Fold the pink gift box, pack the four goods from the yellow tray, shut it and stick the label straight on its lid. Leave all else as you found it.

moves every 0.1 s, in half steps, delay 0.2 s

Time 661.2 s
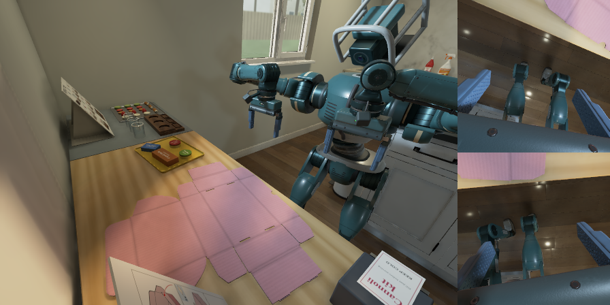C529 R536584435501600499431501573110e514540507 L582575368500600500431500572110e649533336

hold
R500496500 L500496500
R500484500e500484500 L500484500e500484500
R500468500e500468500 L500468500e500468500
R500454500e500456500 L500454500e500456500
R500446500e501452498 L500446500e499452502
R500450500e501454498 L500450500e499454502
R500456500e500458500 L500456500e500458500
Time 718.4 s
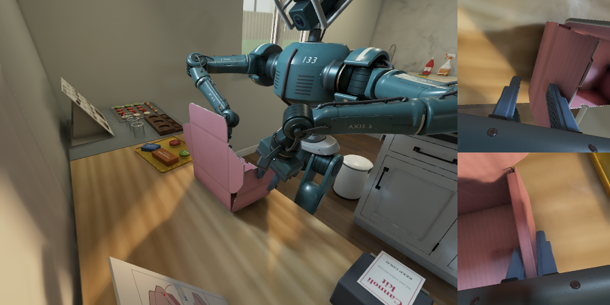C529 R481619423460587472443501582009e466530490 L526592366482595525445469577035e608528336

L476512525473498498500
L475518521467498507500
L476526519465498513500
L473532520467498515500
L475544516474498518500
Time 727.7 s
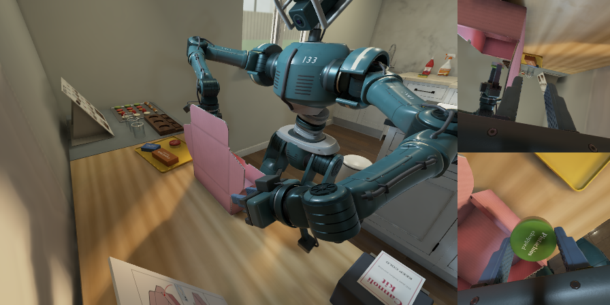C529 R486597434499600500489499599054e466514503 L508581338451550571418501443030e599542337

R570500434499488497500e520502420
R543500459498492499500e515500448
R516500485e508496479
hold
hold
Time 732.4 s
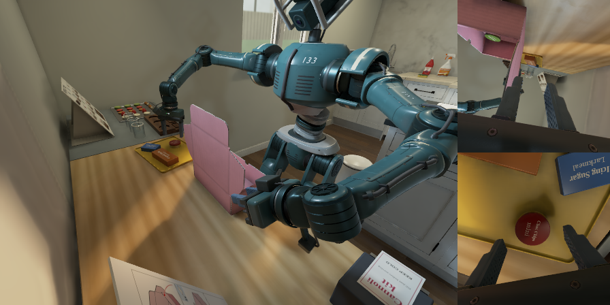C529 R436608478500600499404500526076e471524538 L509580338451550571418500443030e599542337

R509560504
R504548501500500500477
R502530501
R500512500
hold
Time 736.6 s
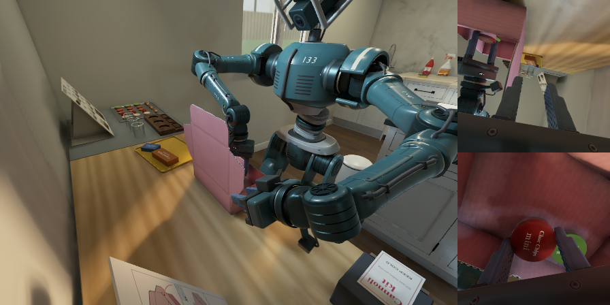C529 R509614406500600500403500525054e476527466 L509580338451550571418500443030e599541337

R500520500500500500509e502504494
hold
hold
hold
hold
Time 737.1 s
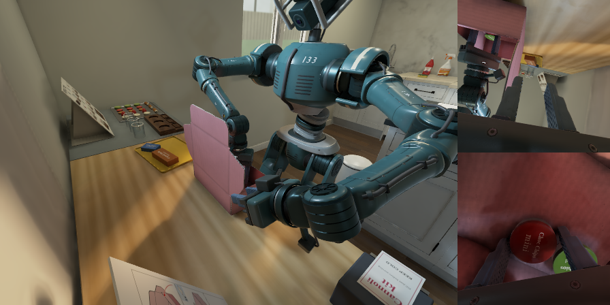C529 R509620406500600500403500525063e477530465 L509580338451550571418500443030e599541337

R500454500
R499412502500502500503
R491394512500510500500
R479410526500520500500e484440541
R468436535500530500500
R463466542499538502500
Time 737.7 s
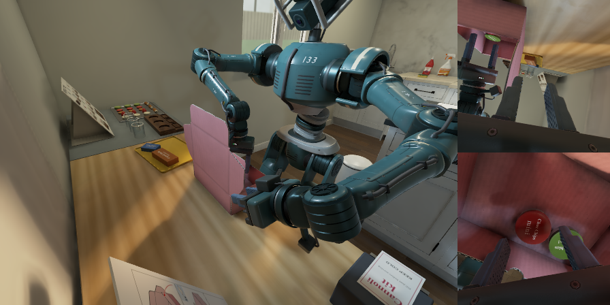C529 R508607407499600499404500528066e475523469 L509580338451550571418500443030e599541337

R462488543501540503500
R460494545501538503503
R460498543500538500500
R460500543500540500500
R462502545499540502500e491486546
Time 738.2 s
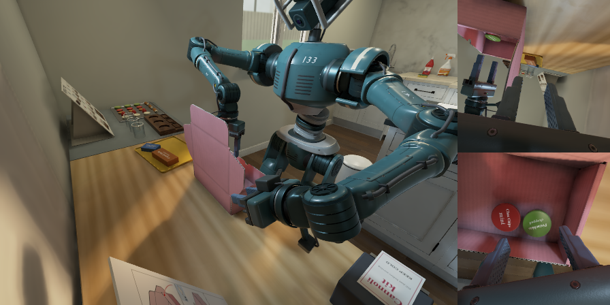C529 R499597417497600499417498556069e470515481 L509580338451550571418500443030e599541337

R460500545501538503500e491488546
R460500543501538503500e491492546
R460500543499538502500e492496548
R462500543499538502500e494496549
R462500545499538502503e496496550
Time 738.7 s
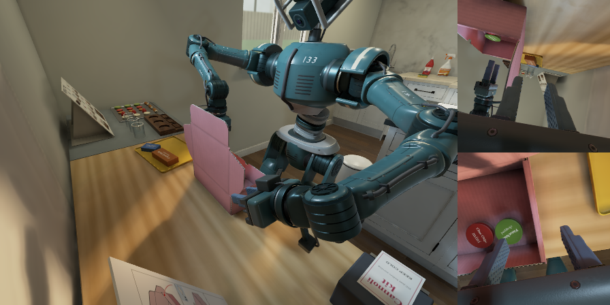C529 R489597429495600500442497581069e467513494 L509580338451550571418500443030e599541337

R459500542499540502500
R457502540499540502500
R454504536502538501500
R452506531501538503500
R450508526499540502500
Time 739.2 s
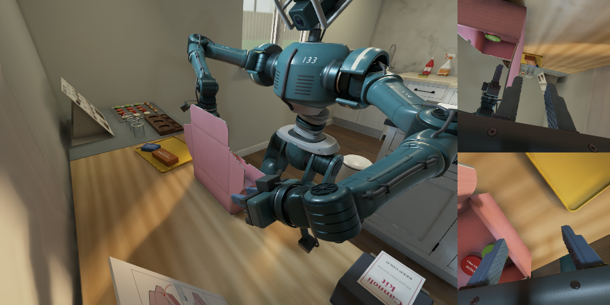C529 R478597440494600501474497597072e466512507 L509580338451550571418500443030e599542337

R445508520499540502503
R441510514499538502500
R439512509499538502500e499504502
R436514506499538502500
R434514501499538502500
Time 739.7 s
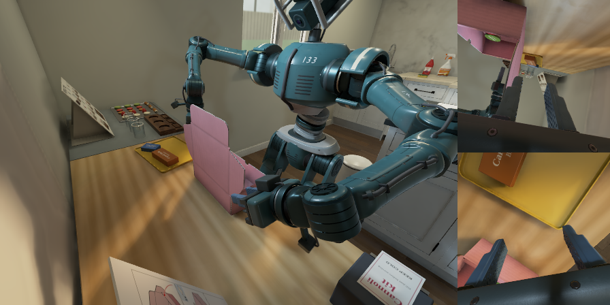C529 R465599446493600503509497600075e466515513 L509580338451550571418500443030e599541337

R434516499499538502500
R432516500499538504500
R432514500499540504503
R434514501499540502500
R434514501499538502500
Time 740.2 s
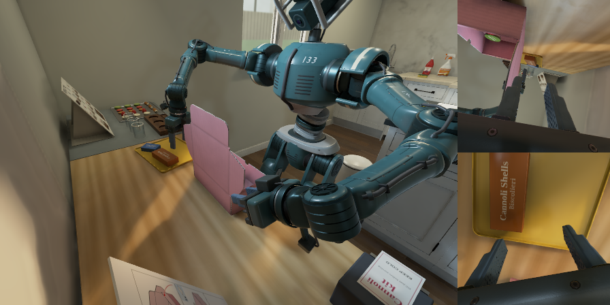C529 R448603446492600506543498590075e465518511 L509580338451550571418500443030e599541337

R437516502499536502500e499510474
R461510500499522502500e499508480
R485502499499508502500e500502494
hold
R500498500
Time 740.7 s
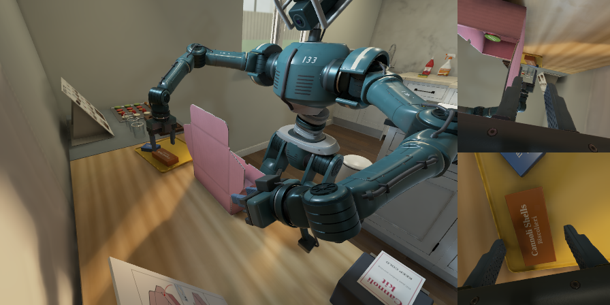C529 R433607447493599508568499573078e465522505 L508580338451550571418500443030e599541337

R500504500500500500496
R500528496
R502554490
R503564493502498501500
R501556496499498502476
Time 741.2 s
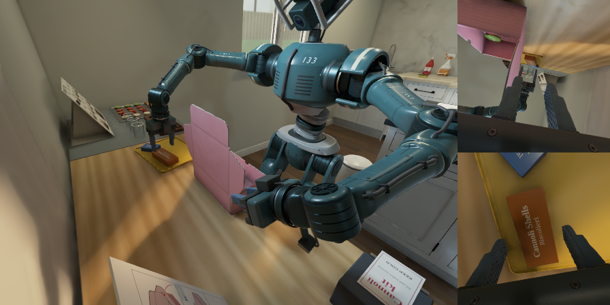C529 R432609446493599507569500572074e465523505 L509580338451550571418500443030e599542337

R501534498
R498514499500500500500
hold
hold
hold
